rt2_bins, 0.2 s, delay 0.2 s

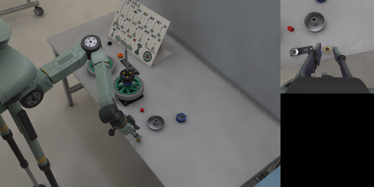R 469 -420 75, 44 -24 -87, -49 -87 0, 37. Base. Camera -209 -959 1334, 53 40 -75, 60 -80 0

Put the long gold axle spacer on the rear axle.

0 128 128 118 128 128 128 177 128 128 128
